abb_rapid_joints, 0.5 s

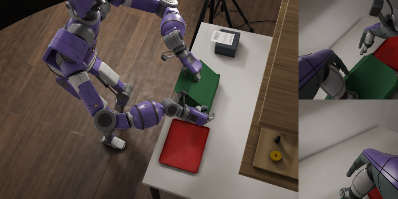R joints 79 41 -72 85 30 -33 113, 662 -116 121, 34 71 -62, 86 -50 -10, 18, tips 15 24 124, 15 70 126, 7 43 72, -10 40 66. L joints 84 23 -62 103 37 -87 50, 540 -2 191, 0 0 -100, -96 27 0, 29, tips 15 -17 124, 15 -77 125, 7 -43 74, -10 -40 66. Torso joints 459. Base. Camera 786 -908 1654, -24 44 -87, 94 34 -9
T_ROB_R: MoveAbsJ [78.9,41.3,-72.5,85.1,29.8,-33.5,113.4], vmax, fine, tool0;
T_ROB_R: g_MoveTo 17.9;
T_ROB_R: Set_thumb [15.1,23.7,124.4];
T_ROB_R: Set_index [14.7,70.2,126.0];
T_ROB_R: Set_middle [6.7,42.9,72.5];
T_ROB_R: Set_ring [-9.8,40.0,66.1];
T_ROB_L: MoveAbsJ [84.3,22.6,-61.8,103.4,37.4,-87.1,49.6], vmax, fine, tool0;
T_ROB_L: g_MoveTo 28.7;
T_ROB_L: Set_thumb [15.5,-16.6,124.4];
T_ROB_L: Set_index [15.1,-77.0,125.2];
T_ROB_L: Set_middle [6.5,-43.5,74.4];
T_ROB_L: Set_ring [-9.8,-39.8,65.7];
Set_torso [458.7];
Set_base [0.0,0.0,0.0];

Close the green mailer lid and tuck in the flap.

T_ROB_R: MoveAbsJ [90.3,25.7,-85.8,57.6,71.6,-26.9,75.5], vmax, fine, tool0;
T_ROB_R: Set_thumb [14.9,23.5,124.4];
T_ROB_R: Set_index [14.6,69.3,126.0];
T_ROB_R: Set_middle [5.7,43.8,74.8];
T_ROB_R: Set_ring [-9.8,39.9,66.1];
T_ROB_L: MoveAbsJ [80.1,25.5,-63.4,109.6,27.5,-82.8,53.9], vmax, fine, tool0;
T_ROB_L: g_MoveTo 28.3;
T_ROB_L: Set_thumb [14.7,-16.9,124.3];
T_ROB_L: Set_index [15.1,-76.6,125.1];
T_ROB_L: Set_middle [6.6,-43.5,73.7];
T_ROB_L: Set_ring [-9.8,-40.5,65.2];
Set_base [0.0,0.1,0.0];
